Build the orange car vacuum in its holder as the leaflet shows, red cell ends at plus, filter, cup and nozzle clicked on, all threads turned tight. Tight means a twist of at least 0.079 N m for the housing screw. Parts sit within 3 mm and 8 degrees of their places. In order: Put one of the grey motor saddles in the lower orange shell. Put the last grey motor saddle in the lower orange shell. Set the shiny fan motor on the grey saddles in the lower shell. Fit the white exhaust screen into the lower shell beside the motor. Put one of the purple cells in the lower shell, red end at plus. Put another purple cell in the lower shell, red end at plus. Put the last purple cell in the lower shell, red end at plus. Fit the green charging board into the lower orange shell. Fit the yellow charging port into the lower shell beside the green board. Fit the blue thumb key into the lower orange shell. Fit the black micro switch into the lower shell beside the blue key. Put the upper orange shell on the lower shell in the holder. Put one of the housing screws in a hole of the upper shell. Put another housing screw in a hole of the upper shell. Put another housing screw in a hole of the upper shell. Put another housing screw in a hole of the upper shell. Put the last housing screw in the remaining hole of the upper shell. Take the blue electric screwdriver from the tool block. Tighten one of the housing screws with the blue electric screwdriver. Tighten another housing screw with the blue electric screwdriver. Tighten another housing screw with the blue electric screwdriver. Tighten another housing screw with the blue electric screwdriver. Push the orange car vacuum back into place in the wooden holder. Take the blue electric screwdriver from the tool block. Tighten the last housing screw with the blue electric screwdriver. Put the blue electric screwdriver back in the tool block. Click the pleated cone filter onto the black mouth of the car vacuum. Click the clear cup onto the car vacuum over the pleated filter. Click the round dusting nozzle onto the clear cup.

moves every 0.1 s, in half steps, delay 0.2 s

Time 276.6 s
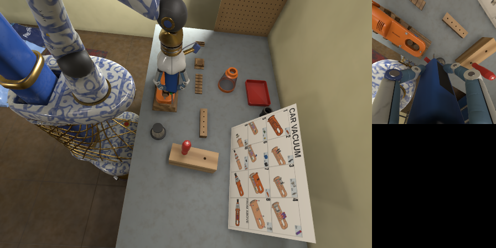C564 R499636359501600499506499400041t500472645i525514646m475515646e421554377

R492514515e497502512
R497506506e503502508
R498502502
hold
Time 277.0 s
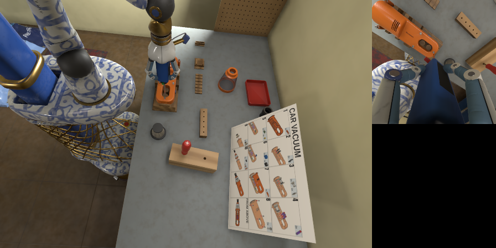C564 R493639369500600500506500400041t500472645i525515646m475515646e416554386

hold
Rt500533482i457479468
hold
hold
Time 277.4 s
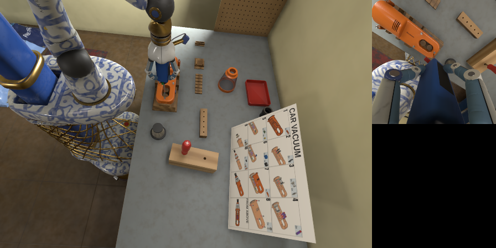C564 R493640369500600500506500400041t500472645i525515646m475515646e416555387

R500512498
R499524494
R502522496
R500512498
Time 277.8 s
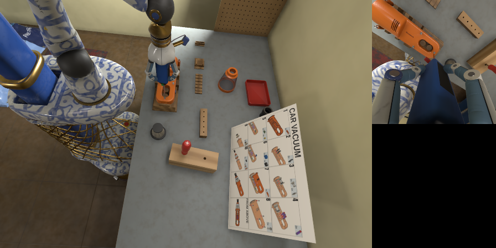C564 R493642369500600500506500400041t500473645i525515646m475515646e416554386

R498506500
R498502498
R500502498
R502502500
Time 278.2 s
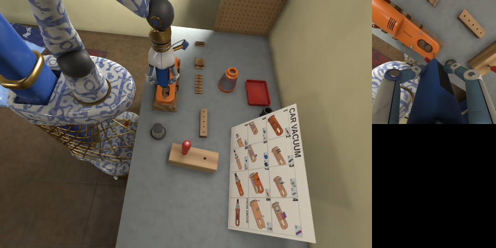C564 R493645368500600500506500400041t500473645i525515646m475515646e418554384

R504502502
R504502504
R500504504
R496506500
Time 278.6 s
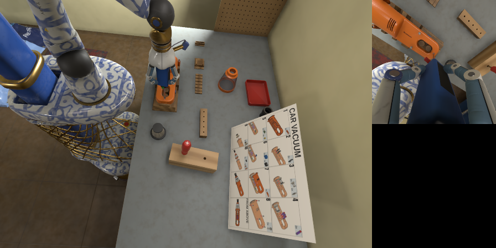C564 R493645368500600501506501400041t500473645i525515646m474515646e418554384

hold
R500508498
hold
hold
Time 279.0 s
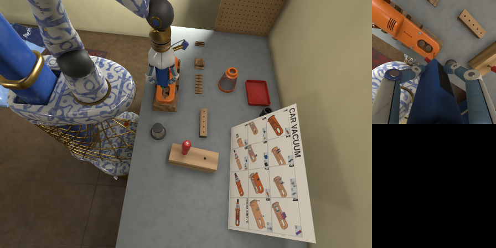C564 R493645369500600500506500400041t500473645i524515646m474514646e418554384

hold
Ri459477468m544476465
hold
hold
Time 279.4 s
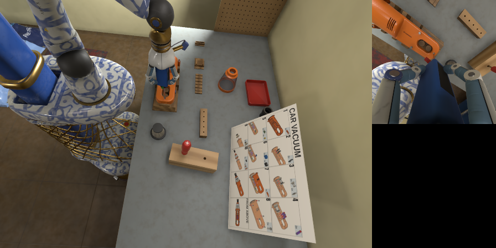C564 R493645368500600500506500400041t500473645i524516646m474514646e418554384

hold
R500506500
hold
R500508500
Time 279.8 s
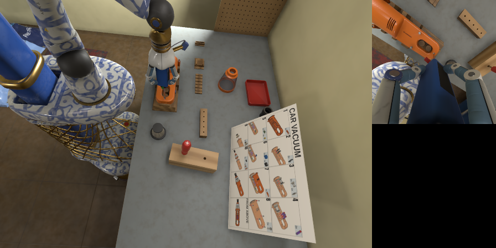C564 R493645368500600500506500400041t500473645i524515646m474515646e418554384

R500510500
hold
hold
hold
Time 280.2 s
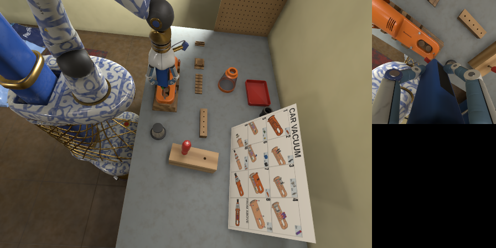C564 R493646368500600500506500400041t500473645i524515646m474515646e418554384

R500510500
hold
hold
hold
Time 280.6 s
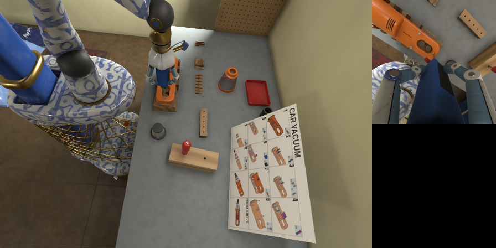C564 R493646369500600500506500400041t500473645i524515646m474515646e418554384

hold
hold
R500508500
hold
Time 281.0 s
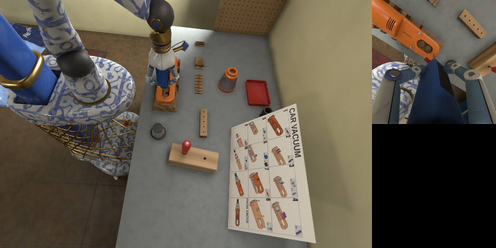C564 R493646369500600500506500400041t500473645i524515646m474515646e418554383

R500508500
hold
R500508500
hold
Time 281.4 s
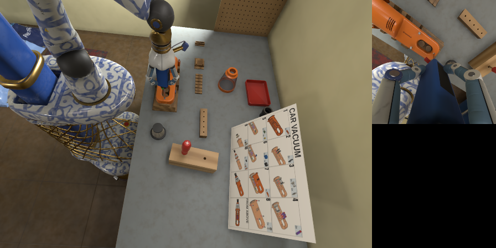C564 R493646369500600500506500400041t500473645i524515646m474515646e418554383

R500508498
hold
R500508500t500532483i458478469
hold
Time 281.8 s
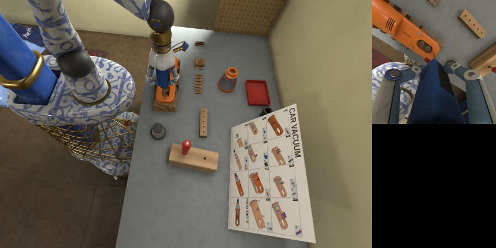C564 R493646368500600500506500400041t500473645i524515646m474515646e418554383

R500508500
R502506498i454482468m540472464
R502502498t500531483i451486468m537469465
hold
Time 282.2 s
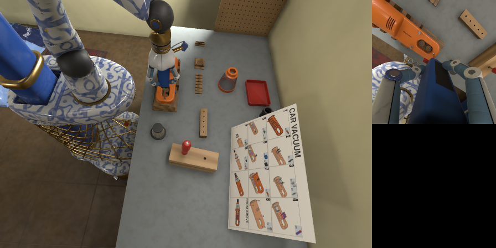C564 R493647369500600500507500400041t500473645i531509645m482520645e418554383

R500502500i449489468m534467466
hold
Ri448490467m534465465
hold
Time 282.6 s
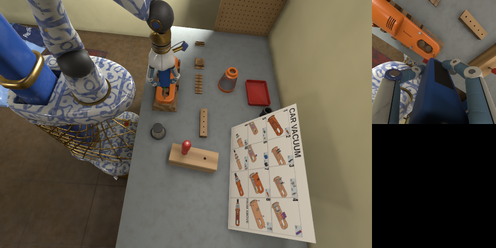C564 R493647369500600501508501400041t500473645i531508645m482520644e418554383

Ri448490467m533466467
hold
hold
Ri454486468
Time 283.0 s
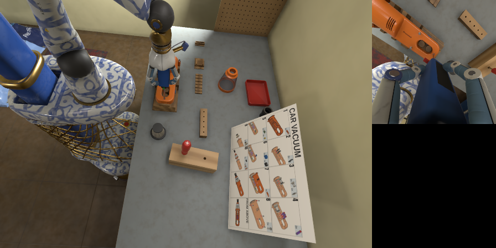C564 R493647369500600501507501400041t500473645i526513646m476516645e418554383

Ri457484470m542472466
hold
hold
hold
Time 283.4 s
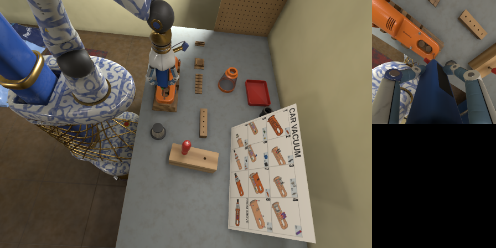C564 R493647369500600501508501400041t500473645i523515645m473514646e418554383

R500500498
R500498498
R498496498
R498494500500500500500i460482470m545474465
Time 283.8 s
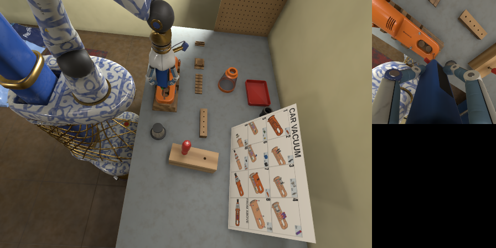C564 R493647369500600501507501400041t500473645i521516645m471513646e418554383

R500492500500494500500
R500492500500490500500i462480471m547476464
R500492498498486500500
R500494498498484500500i464479472m548478464
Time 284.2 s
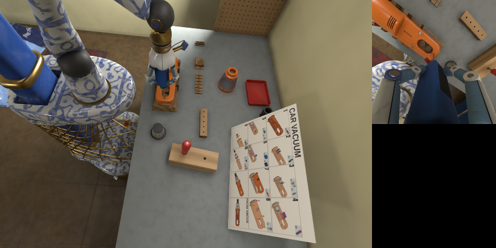C564 R493646369500600501511501401041t500473645i519518645m469511646e418554383

R500496500500482500500
R500498500500482500500
R500498500500482498500i464477472m549479464
R500496500500482498500
